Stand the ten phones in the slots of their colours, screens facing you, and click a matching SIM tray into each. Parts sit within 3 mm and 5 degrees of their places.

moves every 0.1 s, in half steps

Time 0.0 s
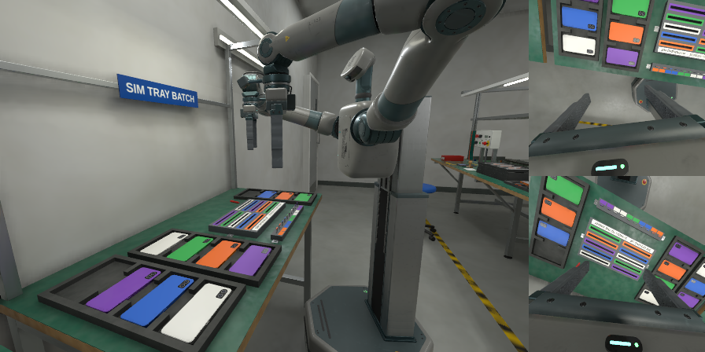C510 R488520509500600500493500400128e506466591 L509522402500600500507500600128e580450354

R504498502 L504498502
B498504495
B493515482
R502498501 B486529464
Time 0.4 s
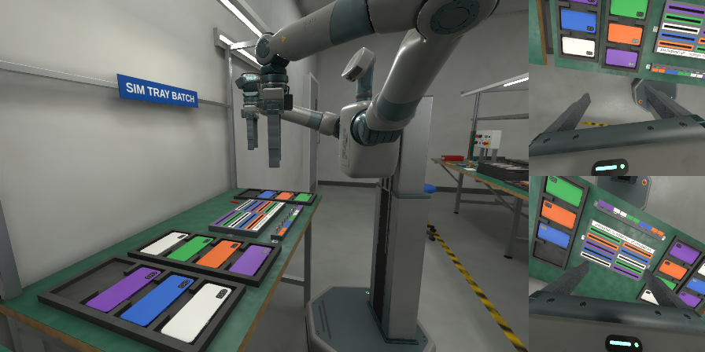C510 R489520511500600500490500401128e508466591 L507522403500600500510500599128e578450352

B480542449
B477550439
B476554436
B478551439
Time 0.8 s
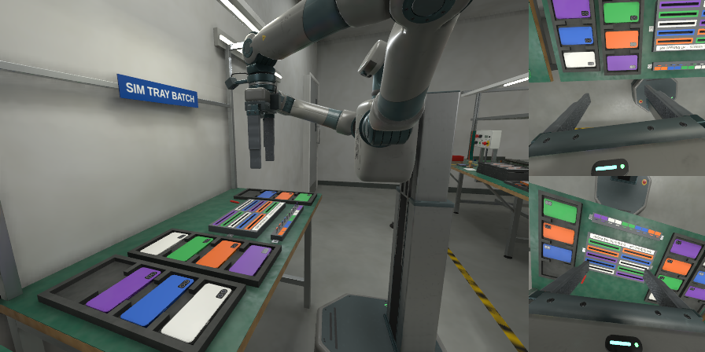C510 R500519510500600500473500404128e531466587 L499522400500600500527500596128e560450340

B481543448
L499498508 B486531461
B492516478
hold
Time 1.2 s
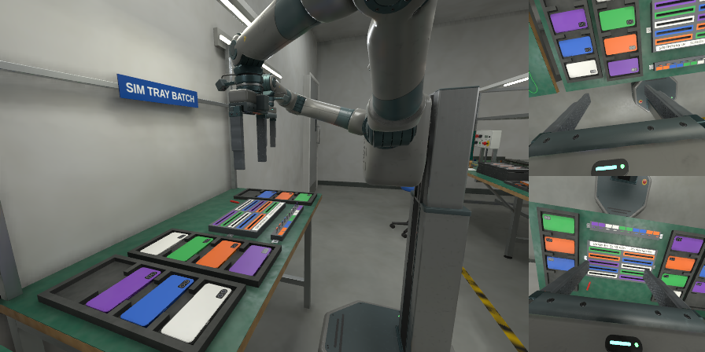C510 R504520509500600500463500407128e546466583 L493522401500600500537500593128e545449335

hold
hold
hold
hold
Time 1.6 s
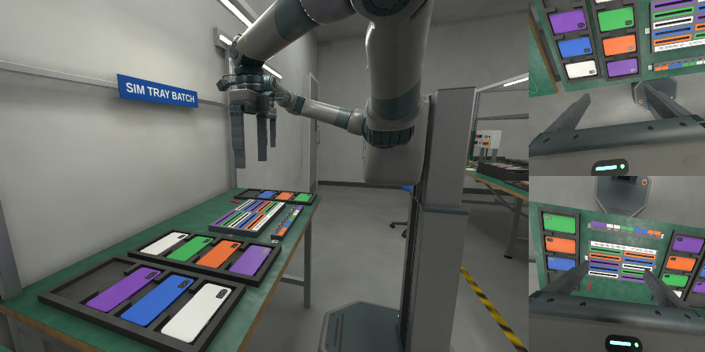C510 R504520511500600500463500407128e546466583 L493522402500600500537500593128e545450335

hold
hold
hold
hold
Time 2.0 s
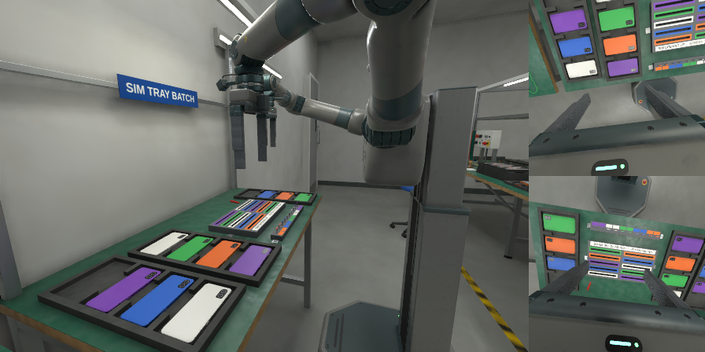C510 R504520510500600500464500407128e546466583 L493522402500600500536500593128e545450335

hold
hold
hold
hold
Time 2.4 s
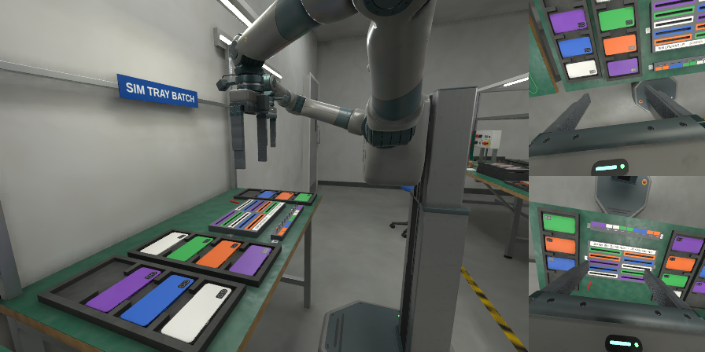C510 R504520510500600500464500407128e546466583 L493522402500600500536500593128e545450335

L503498499
L502500495500502500500
L503504488e503508493
L504508482502504501500e507512490
L503512477502506501500e511516485
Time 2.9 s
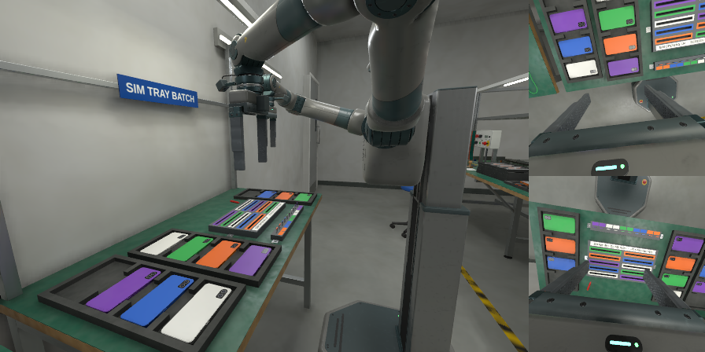C510 R504520510500600500464500407128e546466583 L493523400500600500537500593128e546451333

L503516473502508501500e514520482
L504520471502508501500e516526479
L504524467502510501500e517532477
L505528465504512502500e518538473
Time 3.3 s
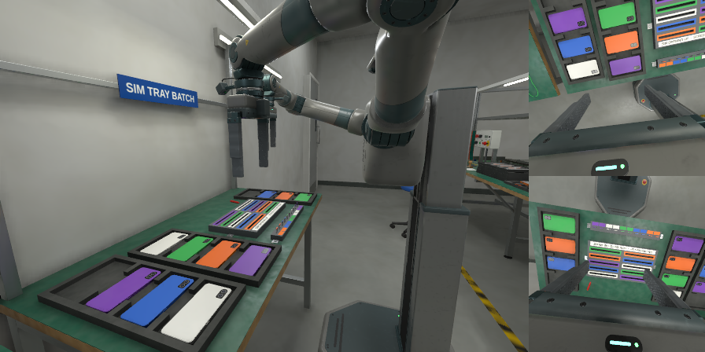C510 R504520510500600500464500407128e546466583 L493526395500600502542498591128e549456330

L505534465504514502500e517544472
L506540466504516502500e517550472
L507546468504518502500e514554473
L508550473504522500500e512560473
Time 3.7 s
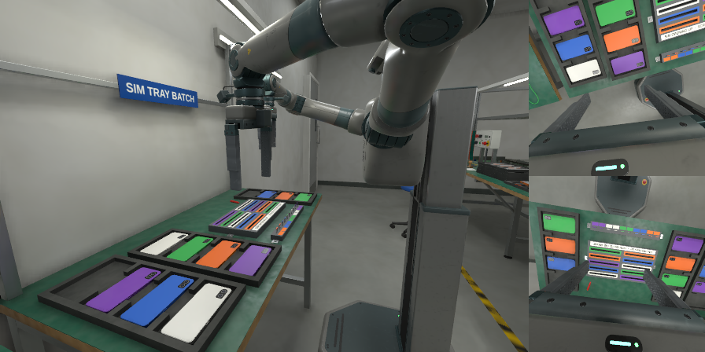C510 R504520510500600500464500407128e546466583 L493533390500600505549496587128e552464325

L507554479504524500500e507564475
L507558484504528500500e501570478
L506562492506530501500e497574481
L505566498506534501500e491578485
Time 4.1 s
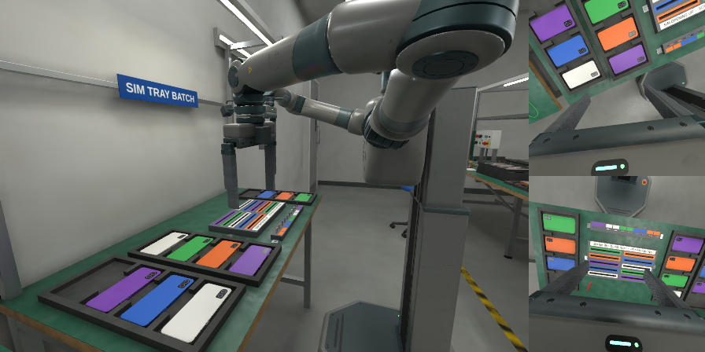C510 R504520510500600500464500407128e546466583 L494542386501600508561493579128e554474321

L503566508505536502500e485580489
L502566514504540502500e480582491
L500566524504542502500e470580498
L500564530504544502500e463580504
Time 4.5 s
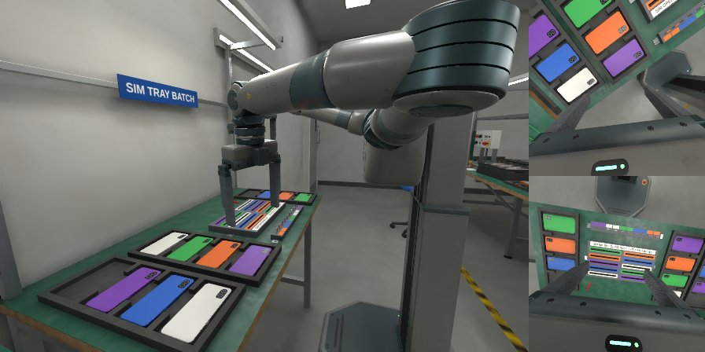C510 R504520510500600500464500407128e546466583 L494551388502599511574492566128e552485319

L498562539503546503500e459574508
L497556542502548505500e455568513
L495552546502550505500
L493548550500550504500
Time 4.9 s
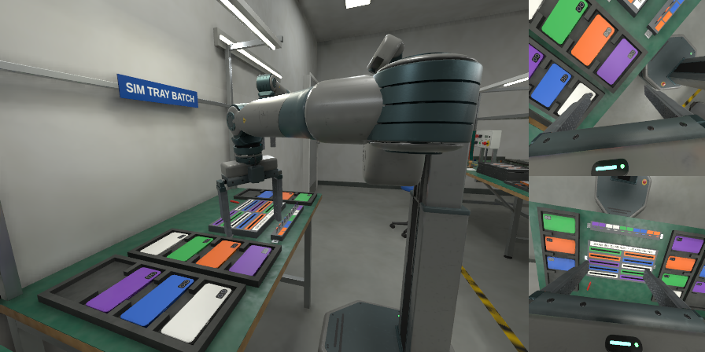C510 R504520510500600500464500407128e546466583 L493563394503599512590492542128e546496321

Re497504497 L493544551499550506500e447550525
L493538551499548508500e447540527
L491532551497550507500e447528527
L490530552496552509500e442522533
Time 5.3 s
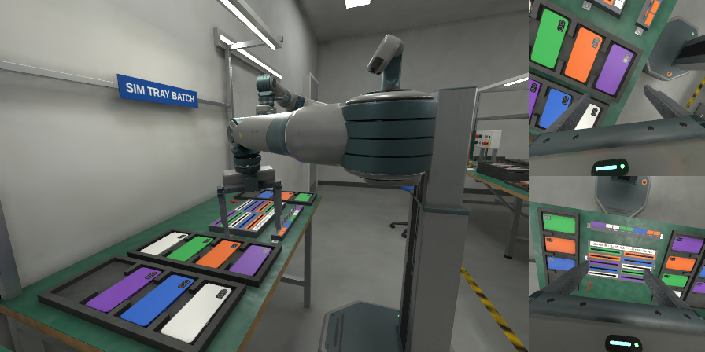C510 R504520510500600500464500407128e546466583 L492569400503599511598494521128e538503325

L487524549494550508500e444520532
L490520543494544508500e449510532
L490516537494540508500e453506532
L490512533494538508500e459504528
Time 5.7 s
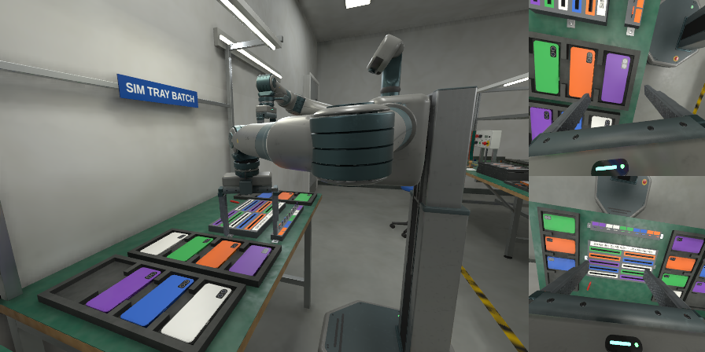C510 R504520510500600500464500407128e546466583 L490573409501600507600499491128e530505330

L492508529495534507500e461500529
L491506526493530506500e465502524
L492504523493526506500e469498521
L494502519493522506500e471496522
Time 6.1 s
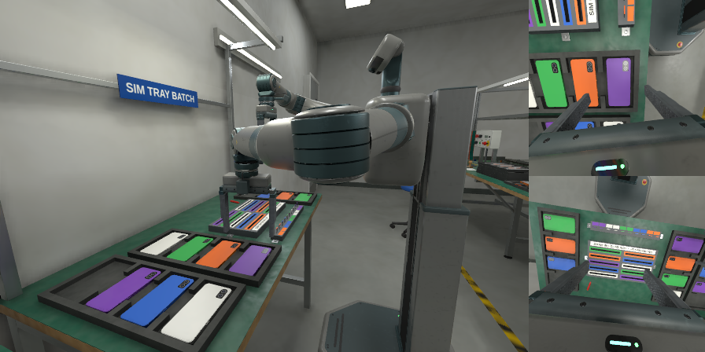C510 R504520510500600500464500407128e546466583 L488575413499600504596502474128e525505334

L496500514496518505500
L498498510497514503500
L499498506497510501500
L500498504
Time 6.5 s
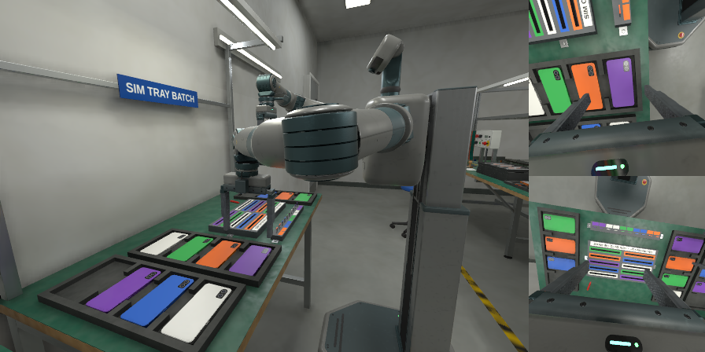C510 R504520510500600500464500407128e546466583 L487575415497600502594503465128e522505336

hold
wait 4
L504496502
L505496502
hold
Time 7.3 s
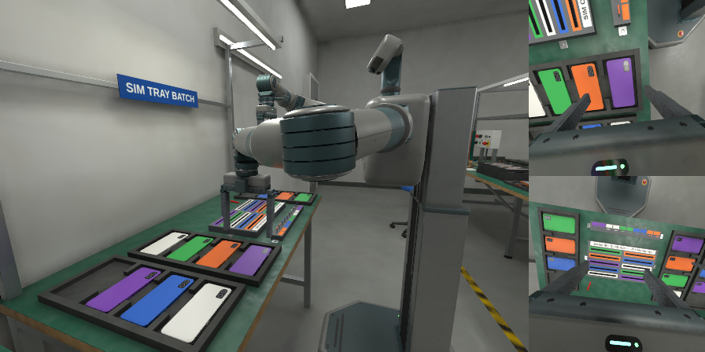C510 R504520510500600500464500407128e546466583 L487575415497600501593503464128e521505336

hold
hold
R498514490492508508460 L504522502499500502460
R489530475485518515460 L502546501501500503460
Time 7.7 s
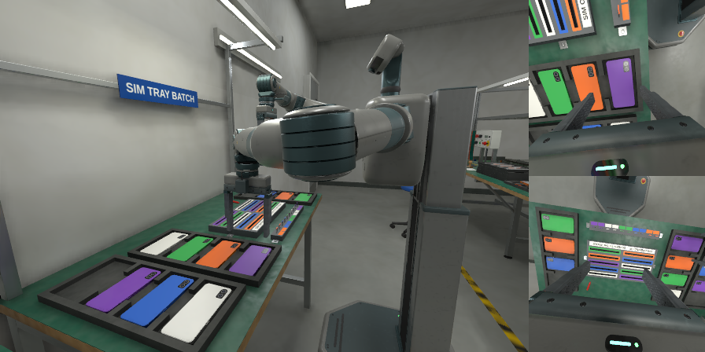C510 R504521509499600499462498408107e546467583 L487577415497600501593503464092e521505336

R479554458474532524460 L504568502499500502476
R472570444467542531460 L502574501
R467582435462550538460 L502568501
R464586432458552541476 L502558501
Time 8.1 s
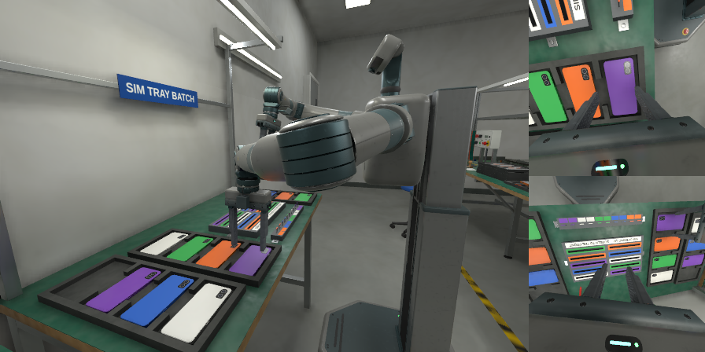C510 R499532501480597485444476421031e547475588 L487588415497600501593503464083e521509337

R464584432455552542500 L504538502
R464584432455552542500
R466582434455552542500
R467578435456550540500
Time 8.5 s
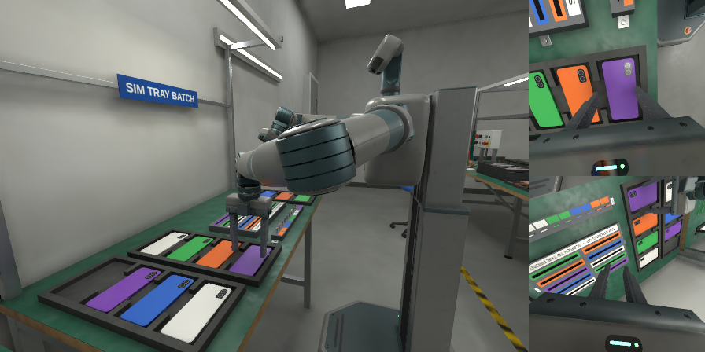C510 R492546491453584474434446448030e545489591 L487592415496600501593504464083e521510337

R472564444463544534500 L502498501
R480550456470534528500
R488528473481522518500
R497514488489512510500
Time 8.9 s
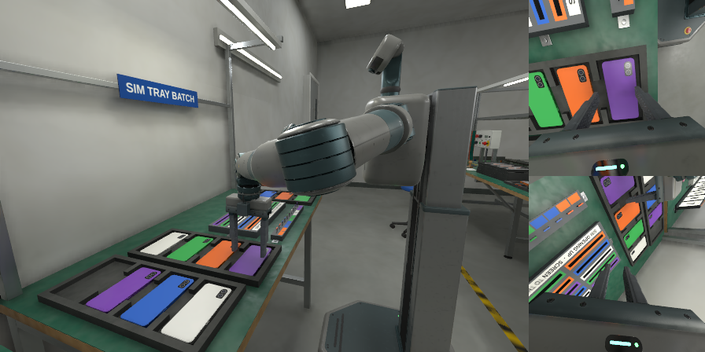C510 R489554484436572472435430470030e543507587 L487592415496600501593504464083e521510337

hold
hold
R502498501
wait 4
R505496502
hold
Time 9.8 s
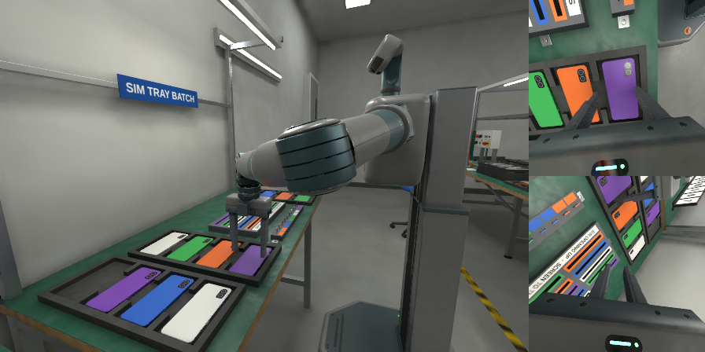C510 R489554483435571472435429471030e543509587 L487592415496600501593504464083e521510337

hold
hold
hold
L503508499
L501516498
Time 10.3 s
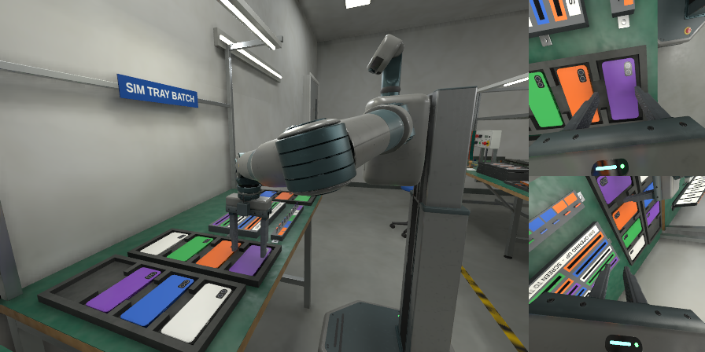C510 R489554484435571472435429471030e543508587 L487592415496600501593504464083e521510337

L502522496e497498501
L501518498e497502503
L495510502e494500504
L489504506
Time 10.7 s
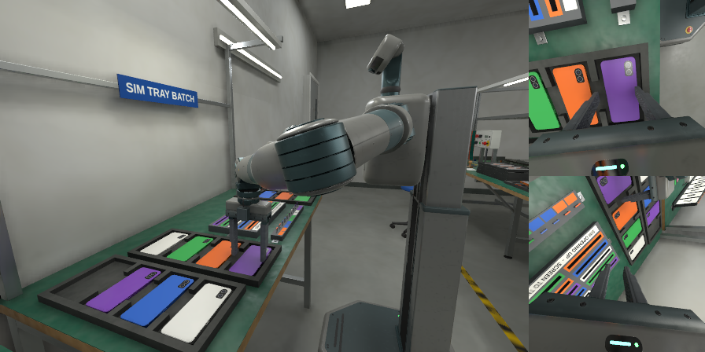C510 R489554484435571472435429471030e543508587 L487595415496600501593504464084e521511337

L483502508502500501500
L483502510
L488496508
L497492503
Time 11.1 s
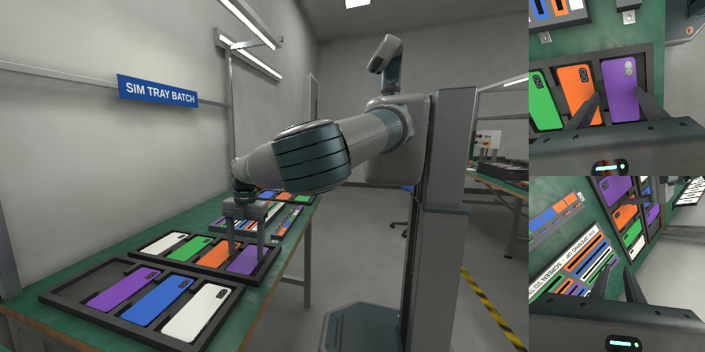C510 R489554484435571472435429471030e543508587 L485595416497600501593503464084e519511339

L509488500498500499500
L523486493498500495500
L525490493
L520496494
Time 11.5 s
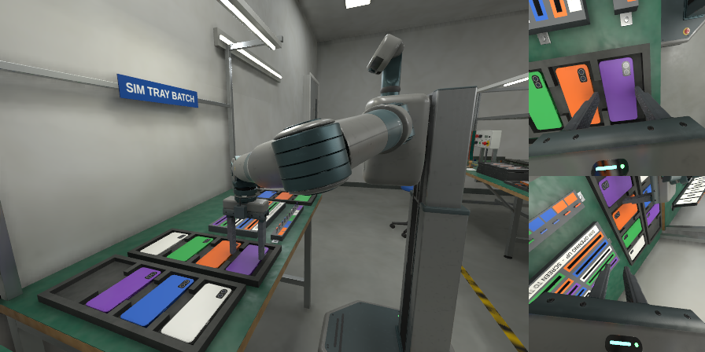C510 R489554484435571472435429471030e543508587 L486594415499600501593502464083e520510338

hold
hold
hold
hold
L504508500
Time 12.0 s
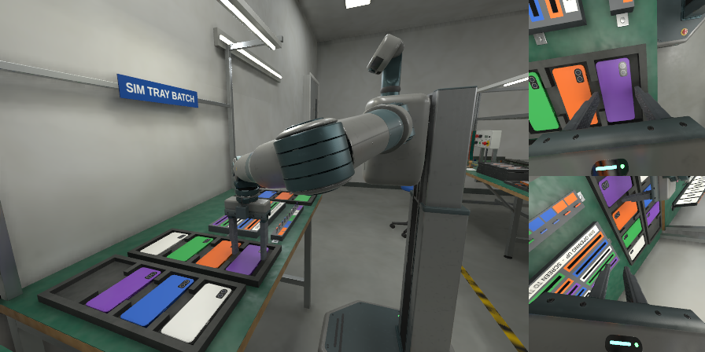C510 R489554484435571472435429471030e543508587 L487594415499600501593501464083e520510338

L504516500
L504520500
L502516501
hold
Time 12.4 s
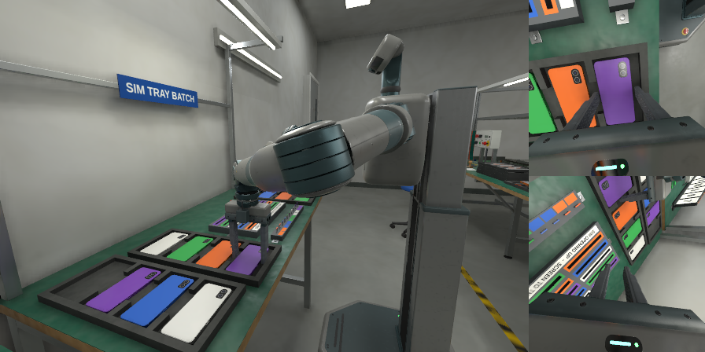C510 R489554484435571472435429471030e543508587 L488597415499600501593501464083e520511338

L504502502500500500460
L504500502498500499460
L504498502498500499460
L502498501500502500490
R503498503 L502494501500502500490
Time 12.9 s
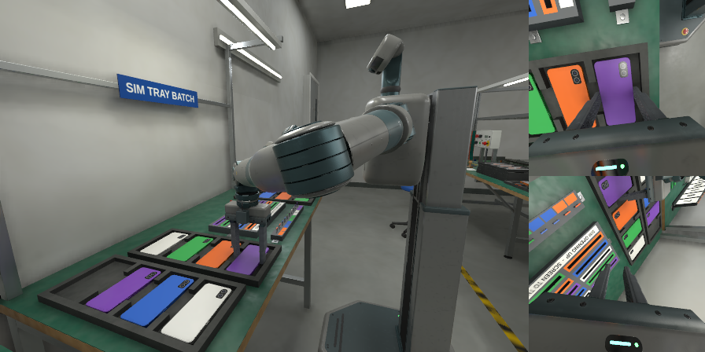C510 R489554484435571472435429471030e543508587 L488597415500600501593500464074e520511338

R510494517502508495500 L504474500500500500490
R519492537503516488500 L507450505499498497500
R532486562505528483500 L508426532499494488500
R541484579507534479500e507454514 L508414567497488477500
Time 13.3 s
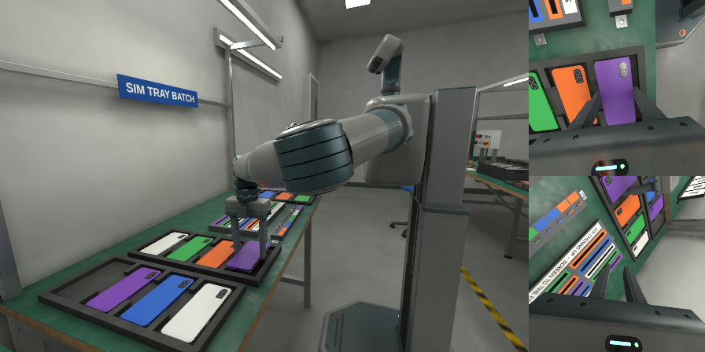C510 R491553488437574477430433475030e543506588 L488592415501600500594499465074e520510338

R541486579508534477500e504456515 L510422607495482463500e402500599
R534488567506530481500 L508434635493476451500e384502630
R523492543504520486500 L510444651494474445500
L509446657495472443500
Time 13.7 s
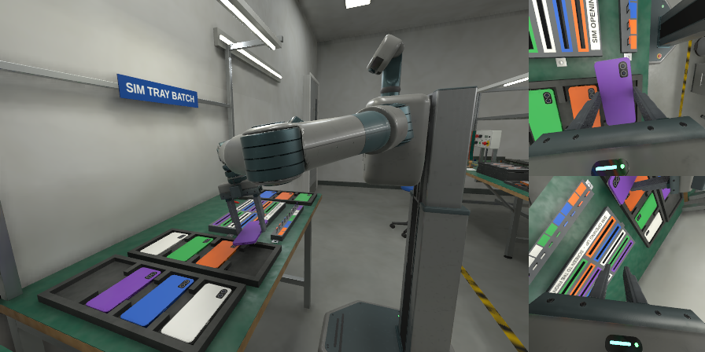C510 R496551499442581489420441486030e544500590 L489581434525597499594475476074e503510356

L510446660494472445500
L510444660494470445500
L510446662494472445500e436520660
L508446661496472444500e448520658
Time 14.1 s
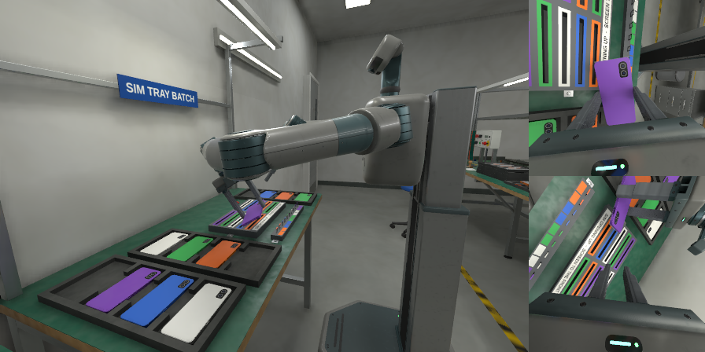C510 R497551500443582491419443487030e544500590 L490574456551586501586450490074e490513381

L506446660496472446500e459522657
L506446654495472447500e471524651
L506454630496476455500e480522629
L506462601497482466500
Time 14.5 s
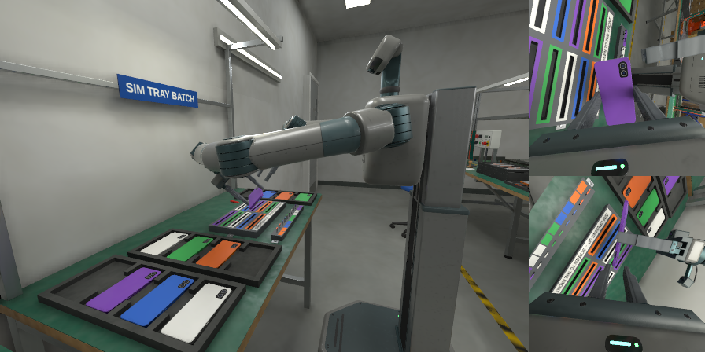C510 R497551500443582491419443487030e544500590 L491565483576565509565424505074e485516404

L503476563498488479500
hold
hold
hold
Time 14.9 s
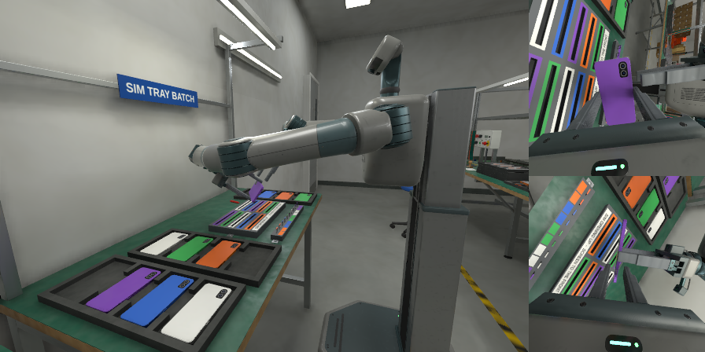C510 R497551500443582491419443487030e544500590 L491562491580558513557419509074e484518412

hold
hold
R487520499
R473538497499500502500
R471544496
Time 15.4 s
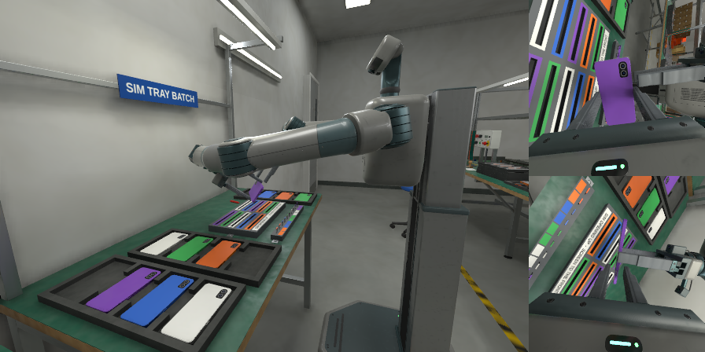C510 R495554500443582491419443487030e544502589 L491562491580558513557419509074e484518412

R477534497
R489518500 L504498502501500498500
R496506498500500500470 L504496500
R500500500
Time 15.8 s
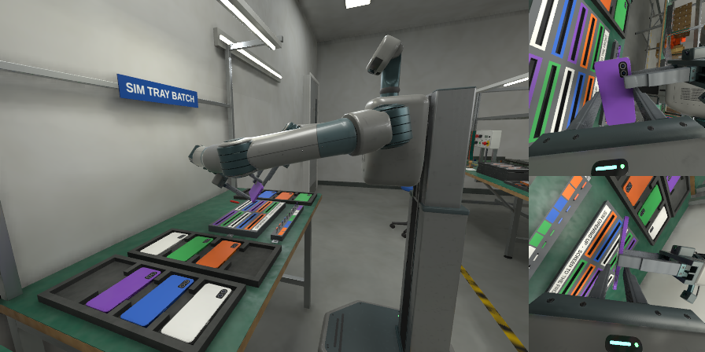C510 R492558499443582491419442487030e544505589 L491563491581558513557418509074e484518412

hold
hold
L502498501500500500525
hold
